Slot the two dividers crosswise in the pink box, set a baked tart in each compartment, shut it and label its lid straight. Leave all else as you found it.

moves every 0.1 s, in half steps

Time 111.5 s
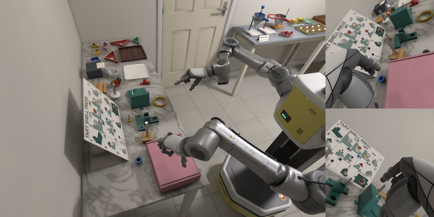C547 R537666453447585501416447489069t509493634i518610635m507547586r489543571e620647538 L516666343500600500575500434104t509510633i525387635m507387636r489456571e614631294

Rm500500491
hold
Rm500499498
B500496502
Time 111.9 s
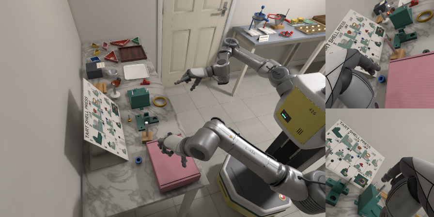C547 R537666453447585501416447489072t509490633i516610635m507547580r489543571e620647538 L516666343500600500575500434104t509510633i525387635m507387636r489456571e614631294

B501490505
B501482509
B501475512
B502468515
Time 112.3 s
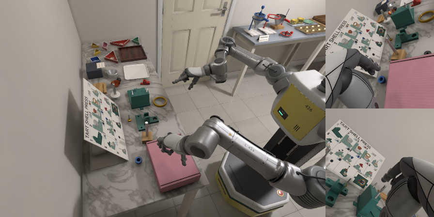C547 R533666456447585500416447486072t509490633i516610635m507547580r489543571e615647542 L516666345500600500577500436104t509510633i525387635m507387636r489456571e615631299

B503461518
B503455522
R501500502 B503449524
B504444526
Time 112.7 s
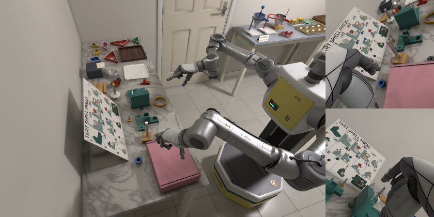C547 R524666464447585496417447481072t509490633i516610635m507547580r489543571e601647554 L514666352500600500581500441104t509510633i525387635m507387636r489456571e616631311

B504440529
B505436531
B505432533
B505429534
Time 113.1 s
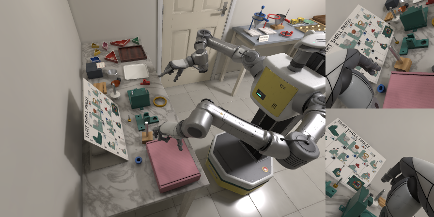C547 R511666473448585491419447473072t509490633i516610635m507547580r489543571e580647569 L511666361500600500586500449104t509510633i525387635m507387636r489456571e617631329

B505428534
B506427535
B506427535
B506427535
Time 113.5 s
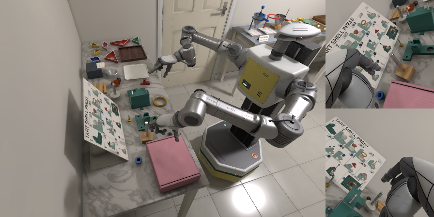C547 R495666482449585486422447465072t509490633i516610635m507547580r489543571e554647585 L507666371500600500591500458104t509510633i525387635m507387636r489456571e616631350

B506429534
L503498500 B505431533
B505434532
B505438530
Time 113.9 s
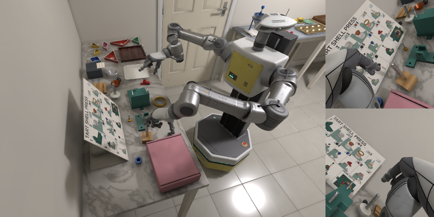C547 R480666489451585481426447458072t509490633i516610635m507547580r489543571e528647597 L502666380500600500594500467104t509510633i525387635m507387636r489456571e612631369

B504441528
B503446526
B503452524
B503458520
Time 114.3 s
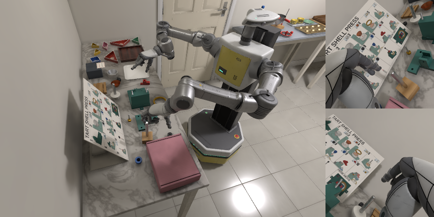C547 R468666493452585477430447452072t509490633i516610635m507547580r489543571e506647605 L498666386500600500597500474104t509510633i525387635m507387636r489456571e609631384

B503464517
B502471514
B501478511
B500485507
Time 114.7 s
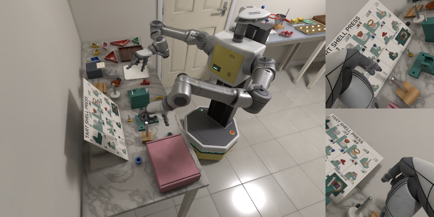C547 R461666495453585475431447450072t509490633i516610635m507547580r489543571e494647608 L496666389500600500597500478104t509510633i525387635m507387636r489456571e606631392

hold
hold
hold
hold
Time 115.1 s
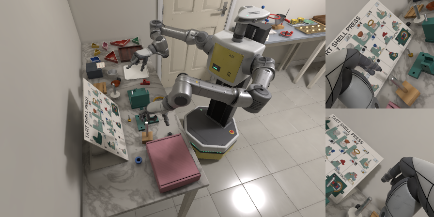C547 R461666495453585475432447449072t509490633i516610635m507547580r489543571e493647609 L496666388500600500598500478104t509510633i525387635m507387636r489456571e606631393

hold
R490502519498502501500t501503501i500499500
R478504536497504505500t501507501i500496501
R465508558495506507500t502510501i500494500
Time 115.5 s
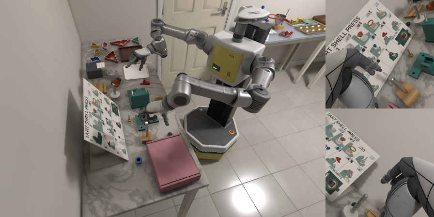C547 R457667500451583475432445452065t509495634i517605636m507547580r489543571e495646613 L496666389500600500598500478104t509510633i525387635m507387636r489456571e605631394

R455510571494508508500t502511500i500493499
R449512582493508511500t502510500i500494499
R444512586492508512500t502510500i500493499
R444514586492510512500t502510500i500492500e549434543
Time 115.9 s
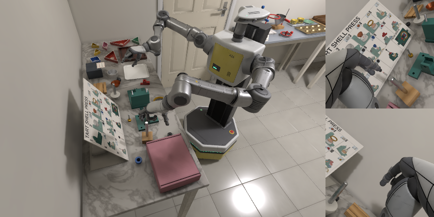C547 R445670517443578474433438459048t512508634i517596635m507547580r489543571e506636627 L496666389500600500598500478104t509510633i525388635m507387636r489456571e606631394

R444514586493510511500t502511500i500490500e543434529
R444512586492510509500t502510500i500489500
R444514589492510509500t502510500i500489500
R442512590492510512500t501508500i499489500
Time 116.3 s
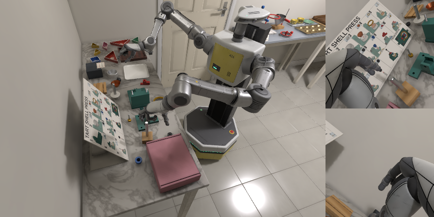C547 R433673536436572474436431467029t514520634i517583635m507547580r489543571e515621631 L496666389500600500598500478104t509510633i525387635m507387636r489456571e606631394

R443512587492510512500t501507500i499489500
R444514586492510509500t501507500i500495500
R443514587492510509500t500502500i500495500
R443512587492510509500t500502500i500496500
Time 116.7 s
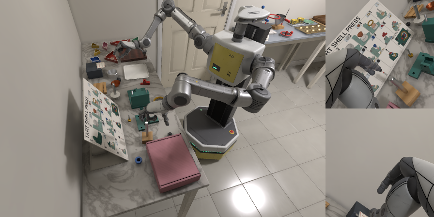C547 R420676554429565474439424476019t515526634i516575636m507547580r489543571e517617632 L496666389500600500598500478104t509510633i525387635m507387636r489456571e606631394

R444514583492510509500
R444522570494508508500t501511498i502489497m500500498r500500498
R444530552495506507500t500502500i500499500m500501500r499500500
R455530527498504504500t500504499i500495499r500500499
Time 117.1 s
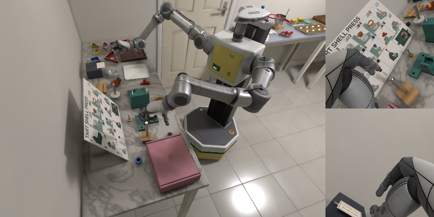C547 R407681568424561475442420482010t515531633i517569635m507547579r489543571e515623633 L496666389500600500598500478104t509510633i525387635m507387636r489456571e606631394

R468524509t500496501i499505501m500500501r500500501
R484512500m500500501
hold
hold
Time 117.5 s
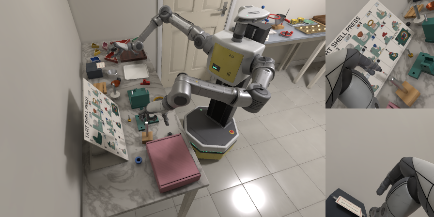C547 R404684568424560476442420482015t515529634i517572635m507547580r489543571e513629633 L496666389500600500598500478104t509510633i525387635m507387636r489456571e606631394

hold
hold
R503498500
R500506500
R494522500
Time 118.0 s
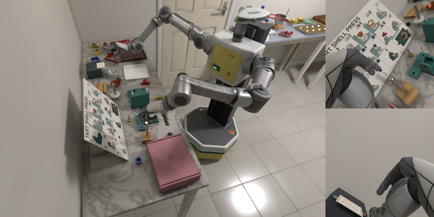C547 R403686568424560476442420482015t515529634i517572635m507547580r489543571e513630633 L496666389500600500598500478104t509510633i525387635m507387636r489456571e606631394

R487542497
R481558495
R472554492
R464534488
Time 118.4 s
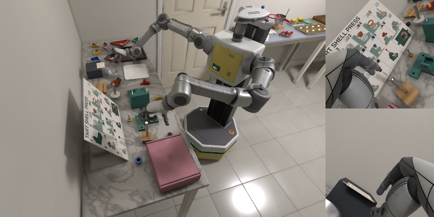C547 R398697567424560476442420482015t515529634i517572635m507547580r489543571e510643632 L496666389500600500598500478104t509510633i525387635m507387636r489456571e606631394

R463514487
R467502489
R474498491
R475496492
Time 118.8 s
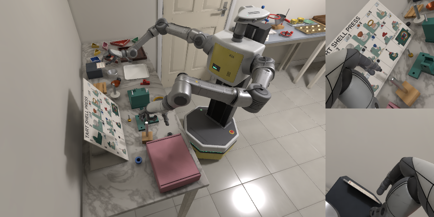C547 R390698565424560476442420482015t515529634i517572635m507547580r489543571e506651629 L496666389500600500598500478104t509510633i525387635m507387636r489456571e606631393

R485496494
R495496497
hold
hold
hold
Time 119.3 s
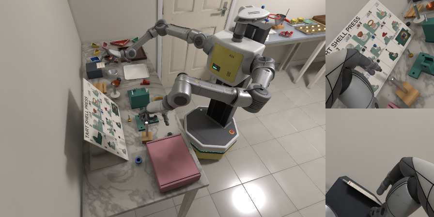C547 R388698564424560476442420482015t515529634i517572635m507547580r489543571e505653627 L496666389500600500598500478104t509510633i525387635m507387636r489456571e606631393

hold
R503496500
R503494500
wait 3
Rt501504500i500498500
Rt501505500i500496500
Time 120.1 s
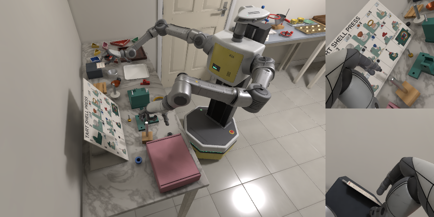C547 R388698564424560476442420482013t515530634i517572635m507547580r489543571e505653627 L496666389500600500598500478104t509510633i525387635m507387636r489456571e606631394

Rt501505500
Rt501504500i500496500
Rt501504500i500496500
Ri500496500
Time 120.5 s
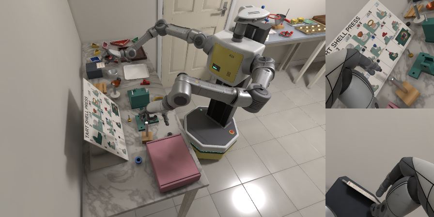C547 R388698564424560476442420482005t516536634i517567635m507547580r489543571e505653627 L496666389500600500598500478104t509510633i525387635m507387636r489456571e606631394

Rt500504500i500496500
Rt500504500i500496500
Ri500496500
Rt501504500i501496500
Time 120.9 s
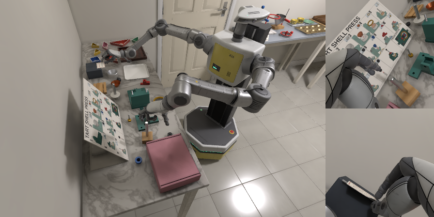C547 R388698564424560476442420482000t517540634i517562635m507547580r489543571e505653627 L496666389500600500598500478104t509510633i525387635m507387636r489456571e606631394

Rt501504500i501495500
hold
Rt500504500i500495500
Rt500500499i500499500
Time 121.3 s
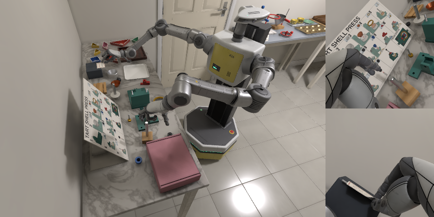C547 R388698564424560476442420482000t517543635i518559636m507547580r489543571e505653627 L496666389500600500598500478104t509510633i525387635m507387636r489456571e606631394

Rt500504498i500495498m500500499r500500499
Rt501509497i502491496m500500496r500500497
Rt501511496i502489495
Rt501510497m500500497r500500497
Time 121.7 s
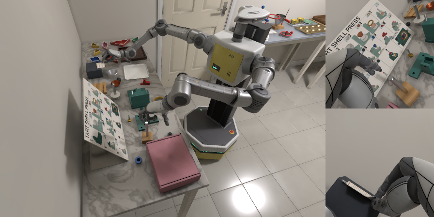C547 R388698564424560476442420482000t518545633i518558635m507547577r489544568e505653627 L496666389500600500598500478104t509510633i525387635m507387636r489456571e606631394

Rt501509497m500500497r500500497
Rt500508497m500500497r500500497
Rt500508497m500500497r500500497
Rt500508497i502489496m500500497r500501497
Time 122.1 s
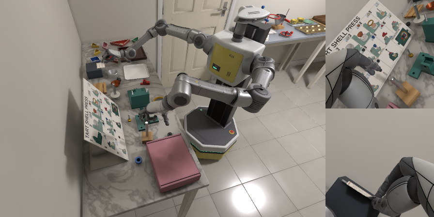C547 R388698564424560476442420482000t518545633i518558635m507547574r489544565e505653627 L496666389500600500598500478104t509510633i525387635m507387636r489456571e606631394

Rt500507497m500500497r500501497
R506494498t500507498m500500497r500501497 Lt501495501i500504501m500504500
R506486495t500507498m500500497 Lt501491501i500507501m500507500
R508480491t500508497m500500497r500501498 Lt502489500i500510500m500510499
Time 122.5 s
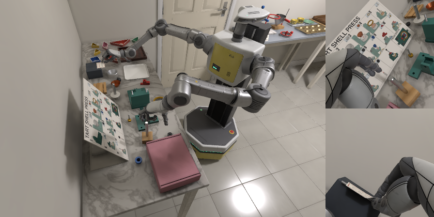C547 R388697564424560476442420482000t518545634i518557635m507548570r489545562e505653628 L496666389500600500598500478094t510503634i525393636m507392636r489456571e606631393

R508476488t500508497m500501497 Lt502490500i500510500m500511500
R508476488t500508497r500502499 Lt502491500i500510500m500511500
R508474488t500509497 Lt502491500i500510500m500511500
R511470488t500510497i501491497e496486498 Lt502489500i500510500m500511500
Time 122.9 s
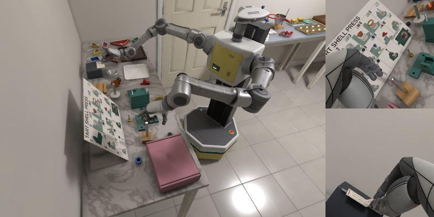C547 R388694561424561476442421482000t517542634i518556635m507549568r489547560e505651627 L495666389500600500598500478069t512491634i525406636m507406635r489456571e606631393

R513464487t501512496i501492497e497482497 Lt502489500i500510500m500511500
R518452477t502515495 Lt502490500i500510500m500511500
R524446467t501512496 Lt502491500i500511500m500511500
R526442460 Lt501491500i500511500m500511500
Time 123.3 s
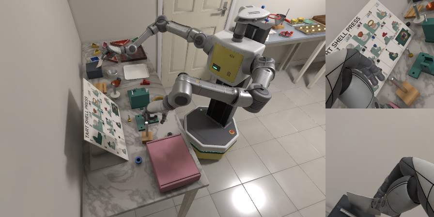C547 R392685555424560476442420482000t517544634i518556635m507549567r489547560e505646628 L496666389500600500598500478043t514479634i525419636m507420635r489456571e606631393

R532436460t501511496 Lt501491500i500511500m500511500
R541426465 Lt501491501i500506500m500505500
R551416473 Lt500498500i500506500m500505500
R554416481 Lt500497500m500503500
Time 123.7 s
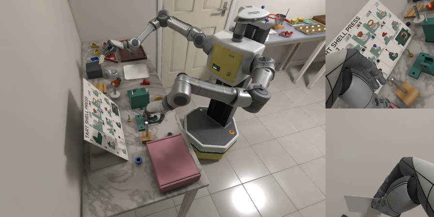C547 R401669549424560476442420482000t517544634i518556635m507549567r489547560e508635629 L496666389500600500598500478027t515471634i525429636m507428635r489456571e606631394

R552422488 Lt500498499i500503499m500502499
R542436491 Lt501491498i500505498m500504498r500500498
R533452493 Lt500498500i501500500m500501500r500501500
R520470496 Lt500498500i500501500m500501500r500500499
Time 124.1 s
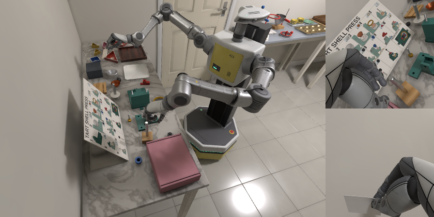C547 R409657547424560476442420482000t517544634i518556635m507549567r489547560e513624631 L496666389500600500598500478019t516467634i526432635m507431635r489457571e606631394

R510484499 Lt500495499i500503500m500503500r500500498
Lt500501500i500499500m500499500r500500501
R503498500t501511496 Lm500499501
Rt501512496 Lr500500502
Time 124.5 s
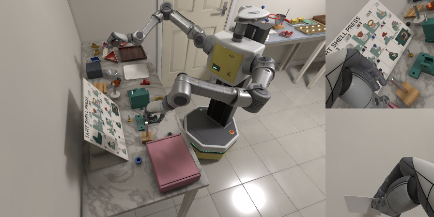C547 R409657547424560476442420482000t517544634i518556635m507549567r489547560e514623631 L496666389500600500598500478020t516467634i526431635m507431635r489457571e606631394

B500503500
Lt500501501 B502511500
B504522500
R508494494501500502500 L508500494 B505534500
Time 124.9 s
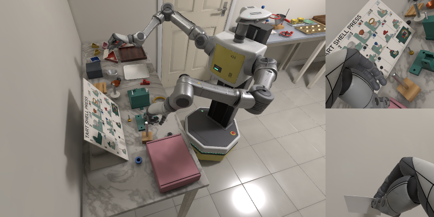C547 R412657542424560476442420482000t517544634i518556635m507549567r489547560e516623627 L499666384500600499598500478022t515468634i526430635m507430636r489457571e608631390

B506545500
B508554501
B509560501
B510564500
